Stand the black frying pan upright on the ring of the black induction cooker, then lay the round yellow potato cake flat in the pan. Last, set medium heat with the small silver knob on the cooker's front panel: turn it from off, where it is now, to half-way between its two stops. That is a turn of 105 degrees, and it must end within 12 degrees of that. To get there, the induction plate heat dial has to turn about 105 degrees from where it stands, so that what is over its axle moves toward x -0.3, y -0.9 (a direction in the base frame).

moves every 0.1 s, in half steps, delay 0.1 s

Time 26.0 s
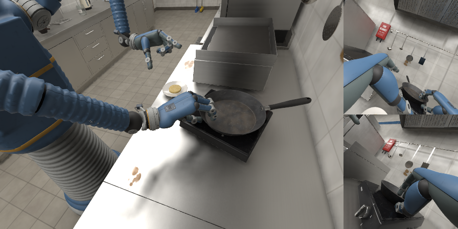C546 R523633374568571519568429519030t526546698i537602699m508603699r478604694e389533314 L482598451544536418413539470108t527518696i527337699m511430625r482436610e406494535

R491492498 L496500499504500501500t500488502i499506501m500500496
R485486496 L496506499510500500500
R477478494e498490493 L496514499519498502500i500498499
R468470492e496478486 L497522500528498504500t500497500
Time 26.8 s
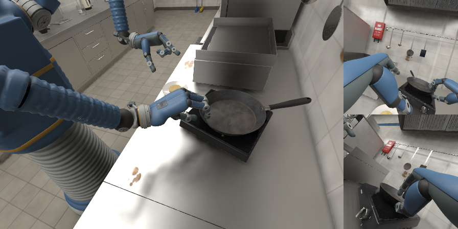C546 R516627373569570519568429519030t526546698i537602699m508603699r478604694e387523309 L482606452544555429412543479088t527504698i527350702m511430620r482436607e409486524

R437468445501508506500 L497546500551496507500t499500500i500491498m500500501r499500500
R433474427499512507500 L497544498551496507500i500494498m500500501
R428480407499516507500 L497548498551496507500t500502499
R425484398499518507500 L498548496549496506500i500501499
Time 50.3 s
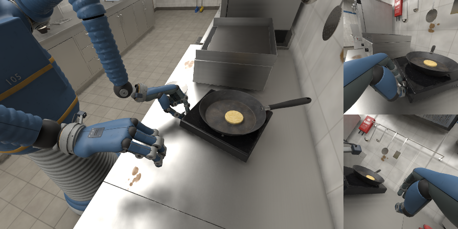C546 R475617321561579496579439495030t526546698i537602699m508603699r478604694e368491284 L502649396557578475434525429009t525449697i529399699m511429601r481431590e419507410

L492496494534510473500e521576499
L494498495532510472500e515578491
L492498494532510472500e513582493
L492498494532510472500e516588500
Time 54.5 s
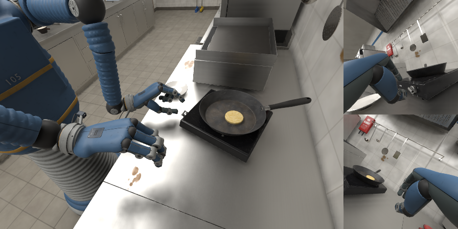C546 R475617321561579496579439495030t526546698i537602699m508603699r478604694e369491284 L494641404581558498446575461023t526459698i528391700m511430619r482436606e425526412

L482428552471490523500
L482432549470492522500
L484436546471492520500
L487450536478494515500
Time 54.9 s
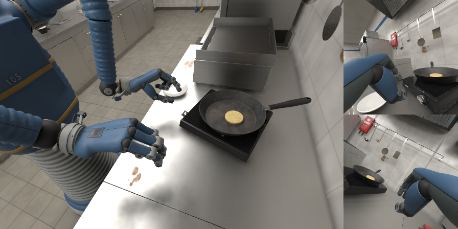C546 R475617321561579496579439495030t526546698i537602699m508603699r478604694e369491284 L491630412572569491439557446023t526459698i528391700m511430619r482436606e427504428

L490464525486496512500
L493480512492498507500
hold
hold
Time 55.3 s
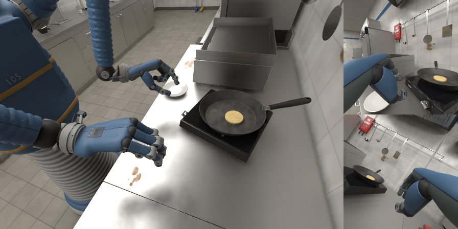C546 R475617321561579496579439495030t526546698i537602699m508603699r478604694e369491284 L489623417566573484435544438023t526459698i528391700m511430619r482436606e426491441

hold
hold
hold
hold
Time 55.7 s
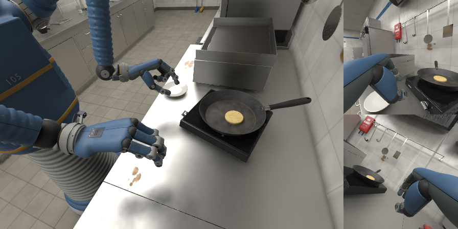C546 R475617321561579496579439495030t526546698i537602699m508603699r478604694e369491284 L489623417566573484436545438023t526459698i528391700m511430619r482436606e426491441

hold
hold
hold
hold
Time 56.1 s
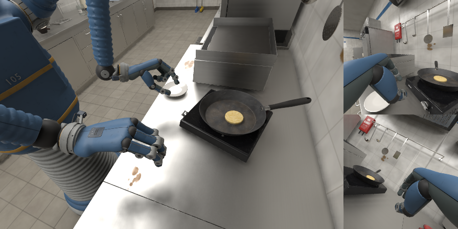C546 R475617321561579496579439495030t526546698i537602699m508603699r478604694e369491284 L489623417566573484436545438023t526459698i528391700m511430619r482436606e426492441

hold
hold
hold
hold
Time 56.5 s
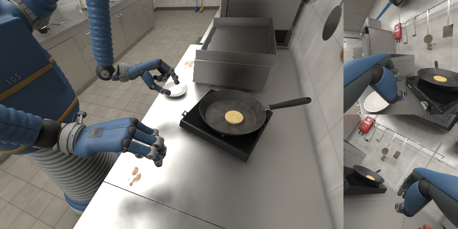C546 R475617321561579496579439495030t526546698i537602699m508603699r478604694e369491284 L489623417566573484436545438023t526459698i528391700m511430619r482436606e426492441

done
